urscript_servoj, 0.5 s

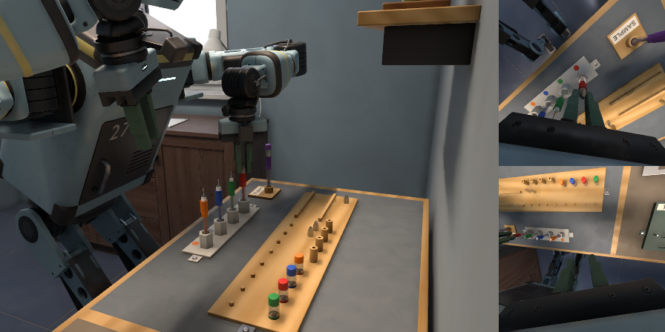R joints 120 73 -63 129 -64 99 -132, 357 -278 282, 0 25 -97, 24 -94 -24, 26. L joints 124 30 -99 130 90 -82 -133, 348 89 122, 0 0 -100, 79 61 0, 13. Torso joints 384. Base. Camera 742 -757 414, -39 87 -30, 92 40 -2
servoj([2.0872, 1.2655, -1.0924, 2.2572, -1.1154, 1.7248, -2.2975]) # right
rq_move(195) # right
servoj([2.1611, 0.5301, -1.7223, 2.2723, 1.5646, -1.4371, -2.3223]) # left
rq_move(226) # left
set_torso([0.384])
set_base([0.000, 0.000, 0.0000])

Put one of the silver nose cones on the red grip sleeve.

servoj([2.0897, 1.2650, -1.0907, 2.2563, -1.1134, 1.7268, -2.2967]) # right
servoj([2.1579, 0.5292, -1.7159, 2.2833, 1.5617, -1.4384, -2.7397]) # left
rq_move(255) # left
